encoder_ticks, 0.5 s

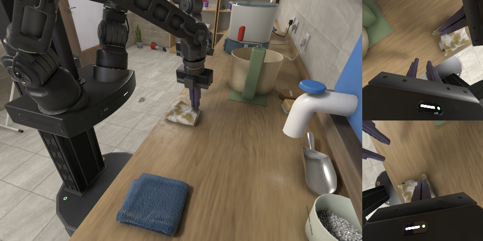R joints -5 37 23 100 -29 51 -37, 498 24 920, 3 20 -98, 99 -16 0, 2. L joints -37 11 -26 120 -14 48 -26, 449 139 963, 10 -10 -99, -71 -71 0, 26. Torso joints 543. Camera 648 -600 1296, -25 78 -58, 95 32 2
1987,2466,2314,3189,1719,2627,1628,2,1631,2171,1747,3410,1890,2597,1747,26,543

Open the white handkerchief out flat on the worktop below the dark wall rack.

1981,2389,2259,3213,1745,2610,1806,1,1624,2181,1743,3402,1890,2596,1801,26,543
